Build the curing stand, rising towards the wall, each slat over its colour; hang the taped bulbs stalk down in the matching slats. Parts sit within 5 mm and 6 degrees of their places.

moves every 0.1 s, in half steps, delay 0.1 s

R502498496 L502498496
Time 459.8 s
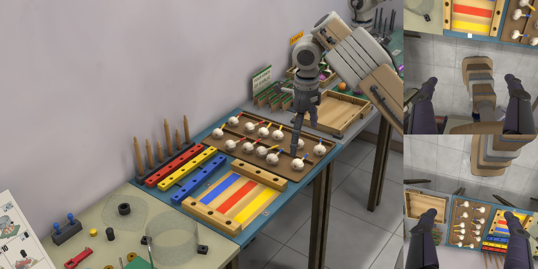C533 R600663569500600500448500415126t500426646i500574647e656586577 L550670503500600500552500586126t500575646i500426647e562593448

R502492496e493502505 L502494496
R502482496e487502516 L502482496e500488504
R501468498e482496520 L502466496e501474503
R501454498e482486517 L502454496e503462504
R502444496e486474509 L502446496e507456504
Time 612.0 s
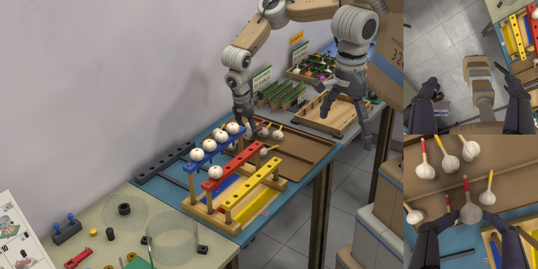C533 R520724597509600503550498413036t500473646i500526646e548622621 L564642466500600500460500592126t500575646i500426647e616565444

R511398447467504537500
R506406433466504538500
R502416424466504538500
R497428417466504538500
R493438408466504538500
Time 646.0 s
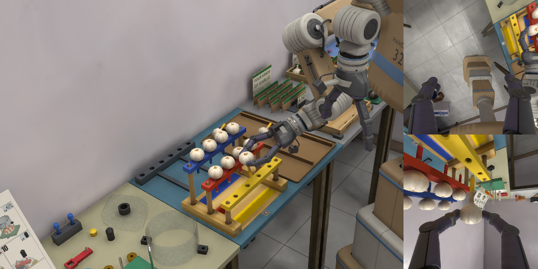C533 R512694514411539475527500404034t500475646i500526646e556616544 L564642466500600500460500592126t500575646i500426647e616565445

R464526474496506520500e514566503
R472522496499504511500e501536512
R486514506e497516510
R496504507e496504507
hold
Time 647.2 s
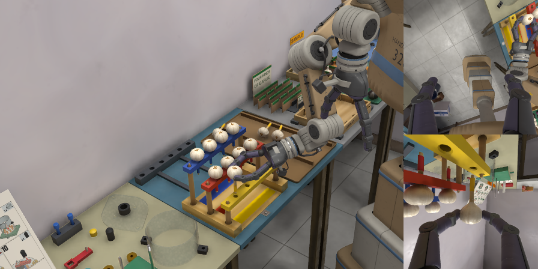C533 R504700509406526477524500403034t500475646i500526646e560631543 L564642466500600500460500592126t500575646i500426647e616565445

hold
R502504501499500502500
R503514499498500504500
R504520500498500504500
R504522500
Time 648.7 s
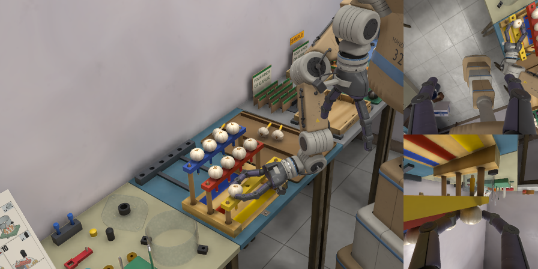C533 R504717508405523477523500403034t500475646i500526646e562645549 L564642466500600500460500592126t500575646i500426647e616565445

R502496501500500500500
hold
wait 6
Rt500508498i500488497
Rt500502499i500496499
Rt500499500i500501500
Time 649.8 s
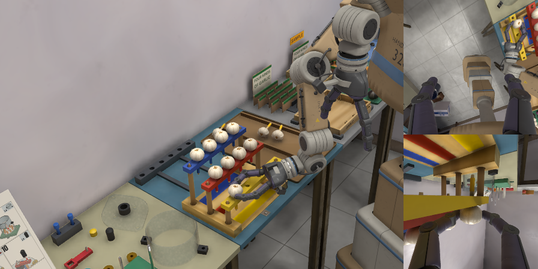C533 R504717508405523477523500403034t500475646i500526646e562645549 L564642466500600500460500592126t500575646i500426647e616565445

Rt500497500i500503500
Rt500495500i500505500
Rt500491500i500508500
Rt500494500i500505500
hold
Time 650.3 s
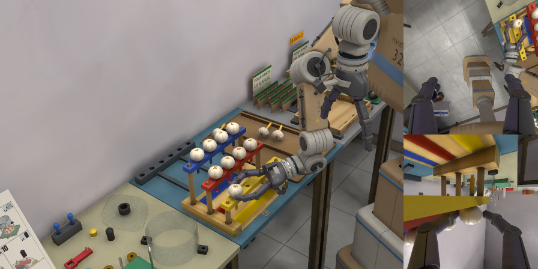C533 R504717508405523477523500403046t500469646i500531647e562645549 L564642466500600500460500592126t500575646i500426647e616565445

hold
hold
R505494503
R517488507
R527478510e479492523
R532464513501500498500
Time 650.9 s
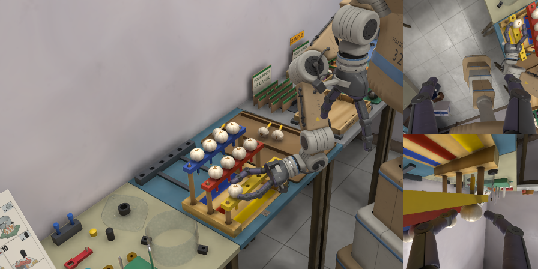C533 R506715509405523477524500403051t500466646i500533647e561644550 L564642466500600500460500592126t500575646i500426647e616565445

R534452516505498496500
R531448523514490487500
R523448528526484477500
R520454534531482471500
R518462539532482470500e462434545
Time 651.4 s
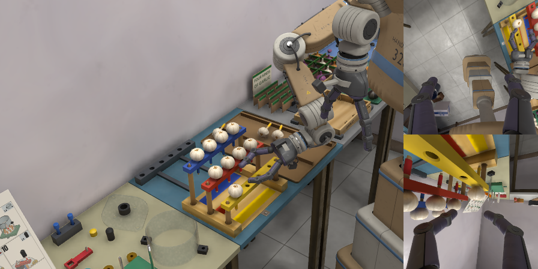C533 R514704515412539474532509406051t500466646i500533647e550637564 L564642466500600500460500592126t500575646i500426647e616565445

R519466544535480469500e468414535
R520470547538480468500
R522476548537482465500
R520480547537482465500
R520482547536480467500
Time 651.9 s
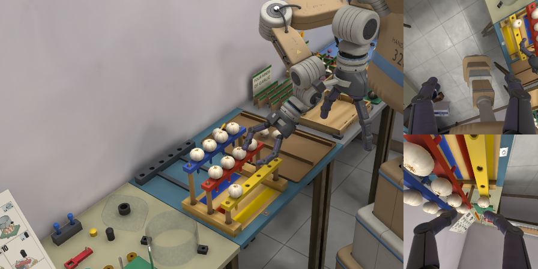C533 R518697527433570477553524419051t500466646i500533647e541617577 L564642466500600500460500592126t500575646i500426647e616565445

R519484549537480465500
R521486550537480465500
R521488550537480465500
R519492549537480465500e503464511
R520494552537480465500e505464496
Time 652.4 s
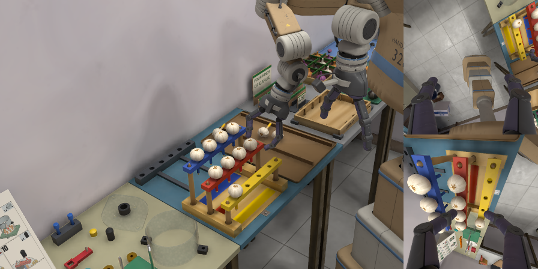C533 R524695540461592494575528440051t500466646i500534647e541605589 L564642466500600500460500592126t500575646i500426647e616565445

R520494552537480465500e505468487
R521496554536482467500e506472476
R522498557536482467500e504482471
R522500560536480467500e505488466
R523504567536480467500e505494462
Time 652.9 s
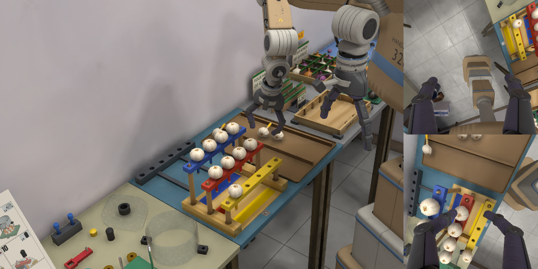C533 R529695556490597521592517464051t500466646i500534647e542597586 L564642466500600500460500592126t500575646i500426647e616565445

R525510577536480467500e503506465
R530518589535482469500e498522478
R536526601534482471500e495534488
R539538609528484474500e493540505
R536548610522488480500
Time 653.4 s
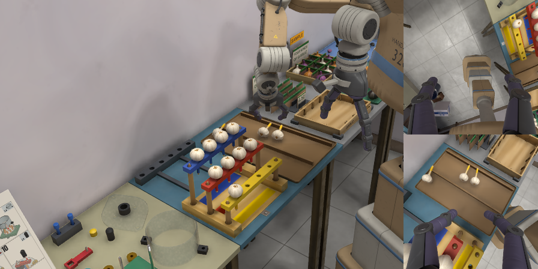C533 R537700580511586550599497483051t500466646i500534647e542600580 L564642466500600500460500592126t500575646i500426647e616565445

R536560606517490484500
R534570598514492487500
R527580580512494491500
R523586562510494494500
R517582543507494495500
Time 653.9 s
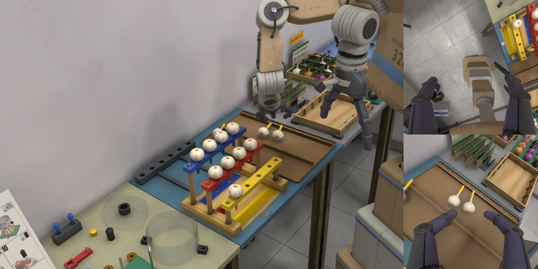C533 R546719607518576563598485489051t500466646i500534647e540616586 L564642466500600500460500592126t500575646i500426647e616565445

R510570524505496496500
R506552510e515562497
R504534505e512544507
R504514502
hold
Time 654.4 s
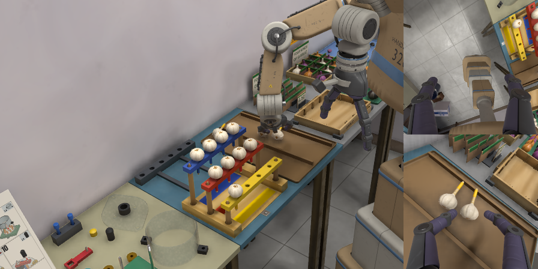C533 R547735612519573565598482491051t500466646i500534647e544634585 L564642466500600500460500592126t500575646i500426647e616565445

hold
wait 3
R504496497
R505494496
hold
hold
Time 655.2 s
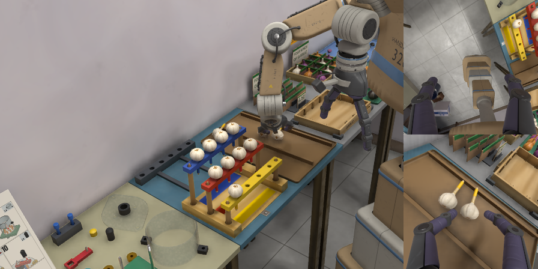C533 R547735612519573565598483491051t500466646i500534647e544635585 L564642466500600500460500592126t500575646i500426647e616565445

hold
R503516506t500505500i500495500e507524499
R506534514e514544503
R507534517502500501500t500505500i500495500e516542504
R505526512t500505500i500495500e513532500
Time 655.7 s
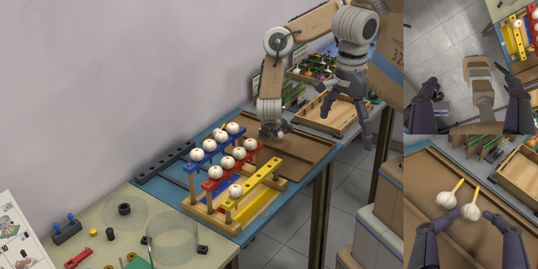C533 R548740613519573565598482491044t500470646i500530647e545639586 L564642466500600500460500592126t500575646i500426647e616565445

R504512505t500505500i500495500
Rt500505500i500499500
Rt500502499i500495499
Rt500505498i500489497
Rt500509497i500482495
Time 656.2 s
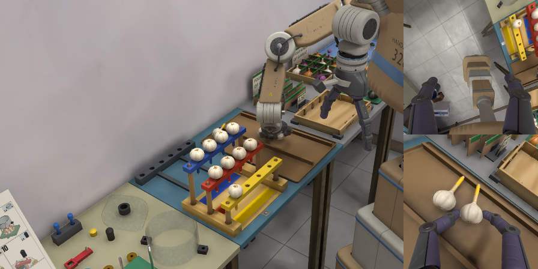C533 R548742614519573566598483491038t500473646i500528647e547643587 L564642466500600500460500592126t500575646i500426647e616565445

Rt500510497
Rt500511497i500483495
hold
R503494499
R503482499
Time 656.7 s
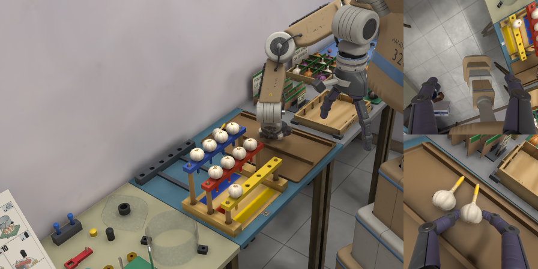C533 R548742615519573566598483491035t500474645i500526646e547643587 L564642466500600500460500592126t500575646i500426647e616565445

R503464499
R502440496494504506500
R501418494491510513500
R496402482484516521500
R492396468478522529500
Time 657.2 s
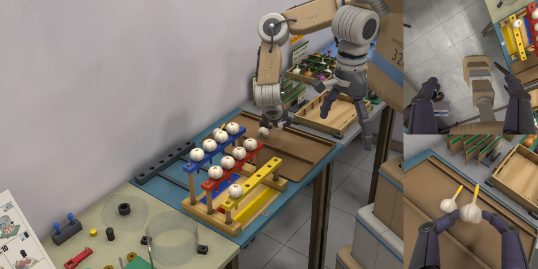C533 R548728613516578561599489487035t500474645i500526646e543632595 L564642466500600500460500592126t500575646i500426647e616565445

R487398452475524534500e499402556
R483404439475524534500e504406534
R478414427475526534500e506418514
R474424418475526534500e505428498
R472436412475524534500e503446486
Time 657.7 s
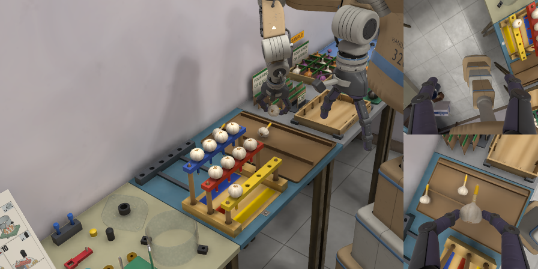C533 R542706599501592540594513468035t500474645i500526646e543606609 L564642466500600500460500592126t500575646i500426647e616565445

R471446407473524533500e502462476
R471456402473524533500e498472465
R470462400472524535500e497476451
R470470400472524535500e498470436
R469476397472524535500e499480422
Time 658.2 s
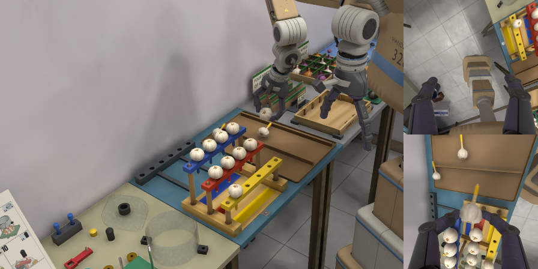C533 R532692571474595517574531440035t500474645i500526646e543595601 L564642466500600500460500592126t500575646i500426647e616565445

R467482396474524536500e498498415
R468490394474524536500e500512407
R468498394472524535500e506522401
R470504395472524535500e516524390
R470512400472524535500e527530383
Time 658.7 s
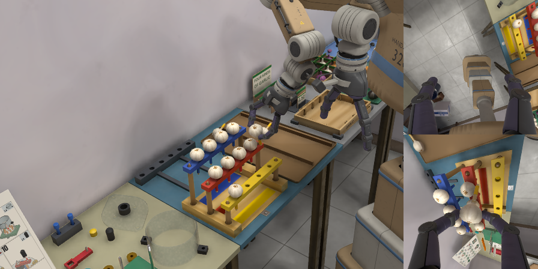C533 R521690542446584504547534418035t500474645i500526646e544594577 L564642466500600500460500592126t500575646i500426647e616565445

R472518408476522532500e531542396
R477528424480516528500e529556416
R483532443484512521500
R488532467491508513500
R496528486496504507500
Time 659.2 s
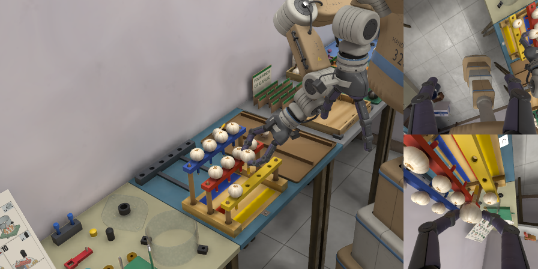C533 R514696520428569501524526407035t500474645i500526646e551606552 L564642466500600500460500592126t500575646i500426647e616565445

R499514497
hold
hold
R503498504
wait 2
R503498504
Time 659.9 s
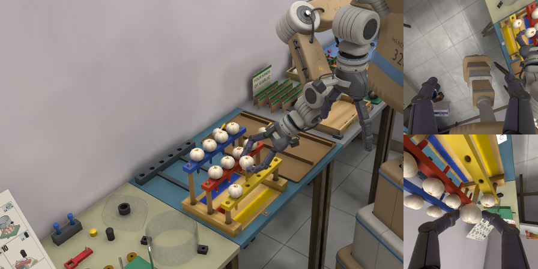C533 R513699519427568501523526406035t500474645i500526646e553610549 L564642466500600500460500592126t500575646i500426647e616565445

R502498505
hold
hold
hold
R504504500495500502500
R505512498490500501500
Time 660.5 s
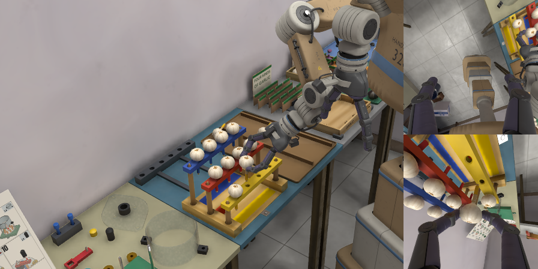C533 R513700520427568501523526406035t500474645i500526646e552610549 L564642466500600500460500592126t500575646i500426647e616565445

R505520498492500502500
R503522499
R503532499
R502540501e497546510
R502544501498500499500e494554520
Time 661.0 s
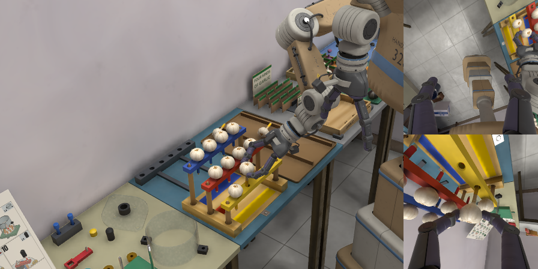C533 R513705519426567497523522405035t500474645i500526646e552616549 L564642466500600500460500592126t500575646i500426647e616565445

R501542503e497550519
R503532504e500538513
R505520503e500524509
R504508502e500512504
hold
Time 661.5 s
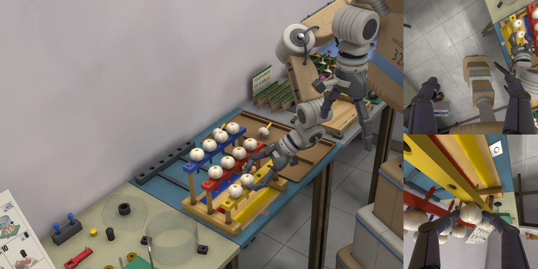C533 R513716519426567497523521405035t500474645i500526646e552627553 L564642466500600500460500592126t500575646i500426647e616565445

hold
hold
R502498501500500500500
hold
hold
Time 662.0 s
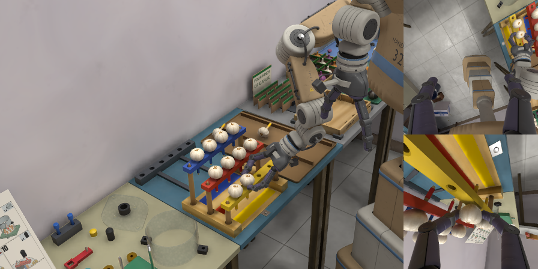C533 R513716519426567497523521405035t500474645i500526646e552628553 L564642466500600500460500592126t500575646i500426647e616566445

hold
R502496501
hold
hold
hold
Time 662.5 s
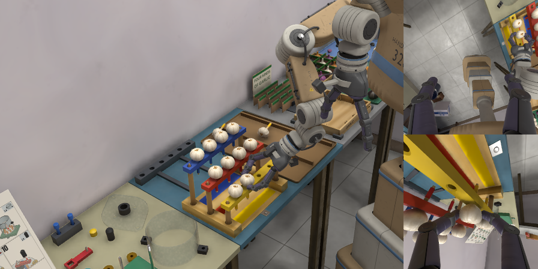C533 R513716519426567497523521405035t500474645i500526646e552628553 L564642466500600500460500592126t500575646i500426647e616566445

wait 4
Rt500508498i500487497
Rt500503499i500495499
Rt500499500i500501500
Rt500497500i500503500
Rt500495500i500505500
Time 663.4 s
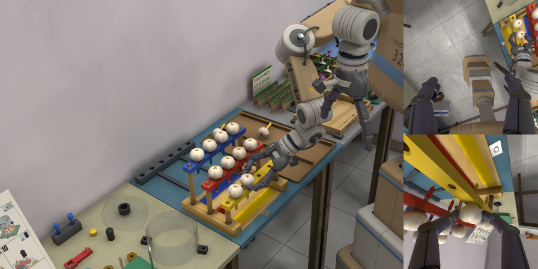C533 R513716519426567497523521405037t500473646i500527646e552627553 L564642466500600500460500592126t500575646i500426647e616565445

Rt500493500i500507500
Rt500495500i500505500
hold
hold
hold
R504496502
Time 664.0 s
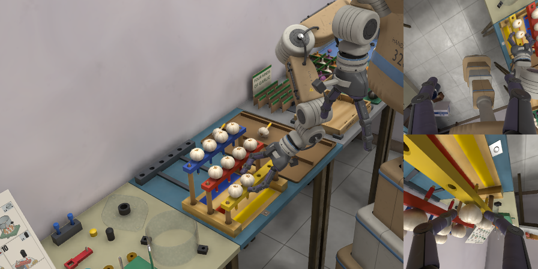C533 R513716519426567497523521405051t500466646i500533646e552627553 L564642466500600500460500592126t500575646i500426647e616565445

R511486501
R521474500
R527458501
R529448509502498496500e496458495
R528446538511494488500e491426504
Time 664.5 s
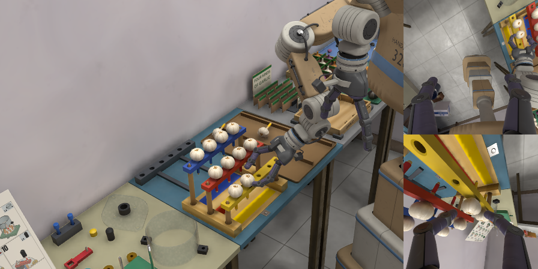C533 R517710519426567497523521405051t500466646i500533646e551625553 L564642466500600500460500592126t500575646i500426647e616565445

R526446573522490480500e480402525 Le496504503
R525460602530486470500e470412561
R523472617534484466500e466430588
R521484621535484464500e470448602
R520492620536484463500e478464600
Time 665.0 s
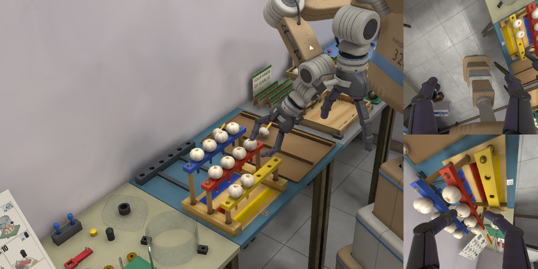C533 R524700543443582506541534415051t500466646i500533646e545604564 L564642466500600500460500592126t500575646i500426647e616565445

R521500622536484463500e484474601
R519506621534484462500e491490588
R519514621536482463500e495498577
R519518617535482464500e497510560
R517526616535484464500e497532557
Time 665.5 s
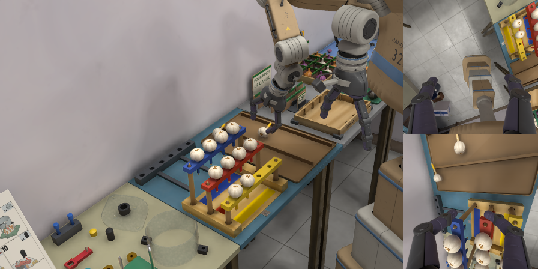C533 R529702576471592527566540436051t500466646i500533646e542598589 L564642466500600500460500592126t500575646i500426647e616566445

R516534613535484464500e496546541
R516546611535482464500e496550520
R514556605535482464500e494564506
R513566589534482466500e498580487
R513576577531482467500e500594466
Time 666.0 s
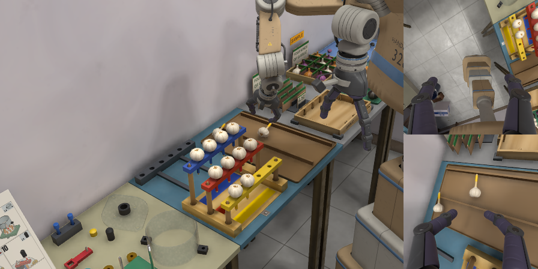C533 R533713604493586550585531457051t500466646i500533646e541610599 L564642466500600500460500592126t500575646i500426647e616566445

R507574554525486475500e506594455
R505566532519488481500e514590462
R507554517513492489500e516576470
R505536507506496497500e514552483
R504518502
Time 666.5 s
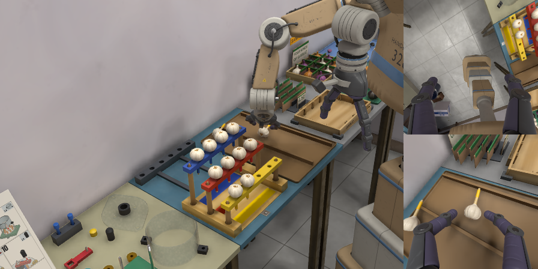C533 R535732618506574567595517473051t500466646i500533646e543633591 L564642466500600500460500592126t500575646i500426647e616566445

hold
hold
hold
R501496498500500500500
hold
R503506504t500504500i500495500
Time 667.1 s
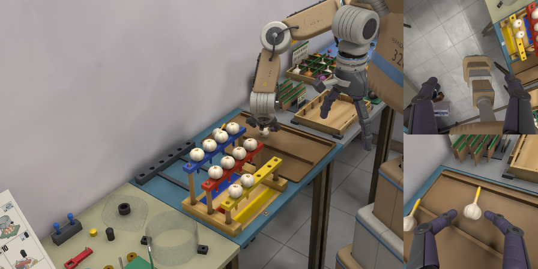C533 R535735618505573568595518474051t500466646i500533646e544636590 L564642466500600500460500592126t500575646i500426647e616566445

R504522509e511528501
R504532514t500504500e515538506
R504530514t500504500i500495500e515534501
R504520509t500504500i500495500e512524499
Rt500504500
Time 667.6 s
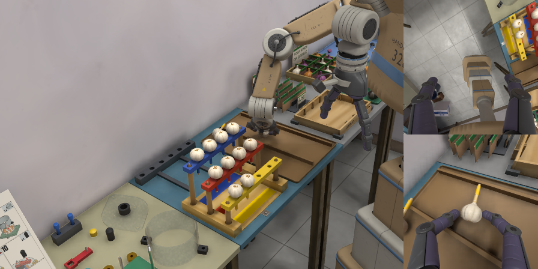C533 R535741621506573568595517474041t500470646i500529646e547643591 L564642466500600500460500592126t500575646i500426647e616566445

Rt500501500i500499500
Rt500505499i500493498
Rt500509498i500486496
Rt500511497i500484495
hold
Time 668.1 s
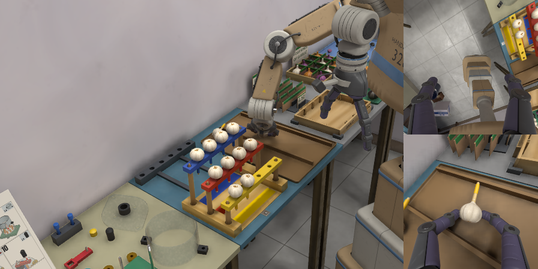C533 R535742621505573568595517474036t500473646i500526646e547644591 L564642466500600500460500592126t500575646i500426647e616566445

R504496497t500512497i500484496
hold
hold
hold
R504480500
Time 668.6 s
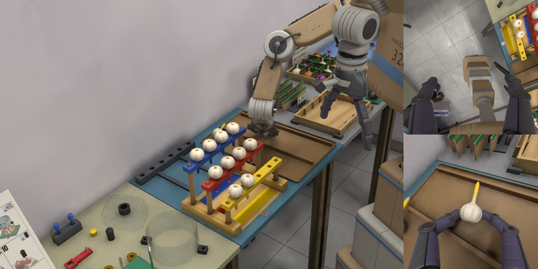C533 R535742621505573568595518474035t500473646i500525646e547644591 L564642466500600500460500592126t500575646i500426647e616566445

R505460498
R507434495491500504500
R511414488482500508500
R515396472469498515500
R516388454461498522500e507390597
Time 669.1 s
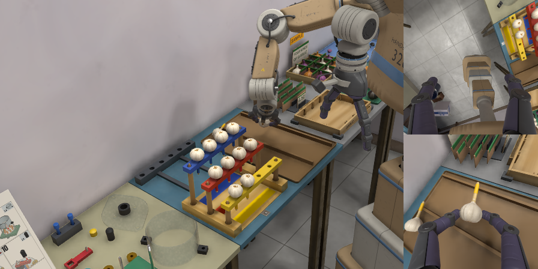C533 R537727619501579561594519473035t500474646i500525647e544631602 L564642466500600500460500592126t500575646i500426647e616566445

R514390432455500524500e515396581
R511402415454500523500e522422560
R507418402454500523500e522446544
R503430393454500523500
R498444385454498523500
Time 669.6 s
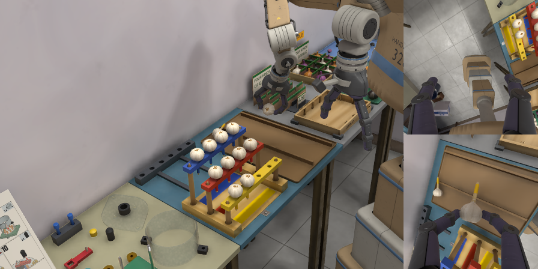C533 R538703596480595523589528464035t500474646i500525647e548608622 L564642466500600500460500592126t500575646i500426647e616566444

R495454382455498525500
R495466379453500525500
R493474378453498525500
R488484378453498525500
R485492376453498525500
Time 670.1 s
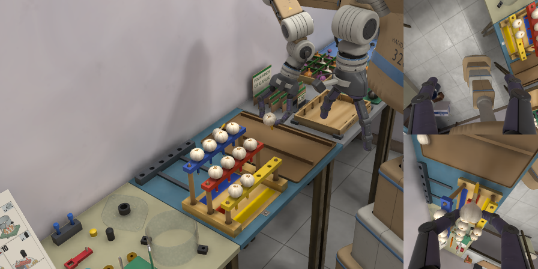C533 R535694567460591486584530454035t500474646i500525647e548606621 L564642466500600500460500592126t500575646i500426647e616566445

R481500383455498521500
R480508394457496520500
R473516415465498520500
R464520440473500517500
R465520463482500513500
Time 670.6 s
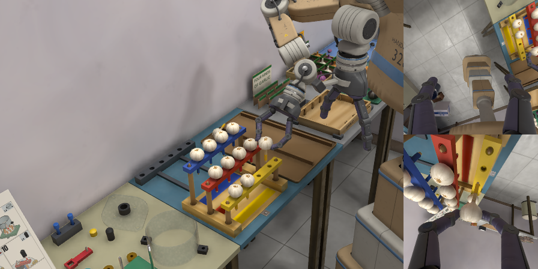C533 R528696535444568453579526444035t500474646i500525647e549626622 L564642466500600500460500592126t500575646i500426647e616566445

R471518482488500509500
R483512493
R495504497
hold
hold
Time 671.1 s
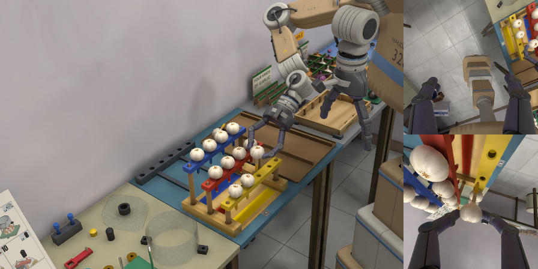C533 R522699531441562448577525442035t500474646i500525647e552634622 L564642466500600500460500592126t500575646i500426647e616566445

hold
hold
hold
R503500499
hold
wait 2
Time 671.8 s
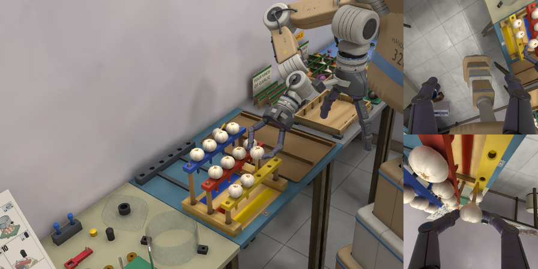C533 R522700531441561448577525442035t500474646i500525647e552634622 L564642466500600500460500592126t500575646i500426647e616566445

R507504499497500496500
R508512498494500494500
R507518499494500494500
R504522500
R505532498498500499500
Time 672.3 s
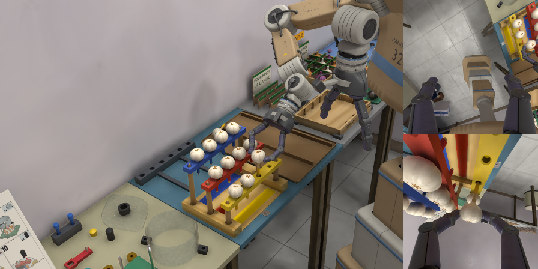C533 R523703531443562446578520441035t500474646i500525647e553636623 L564642466500600500460500592126t500575646i500426647e616566445

R505542498
R503544499
R503540499
R503532499
R504522500
